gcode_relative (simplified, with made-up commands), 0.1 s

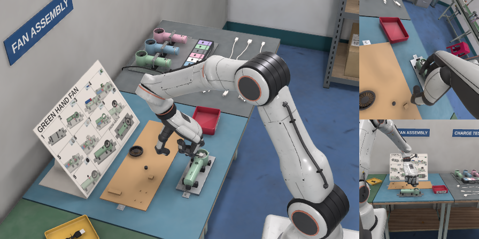R 502 -283 865, 20 17 -97, -85 -45 -26, 31, tips 23 30 158, 23 102 159, 9 62 105, -14 56 92, -30 54 83. Base. Camera 152 858 2018, 22 -73 -64, -96 -26 -2

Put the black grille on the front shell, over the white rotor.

G91 G1 X6.4 Y-1.4 Z0.0 A0.6 B-1.3 C6.7 S31.0
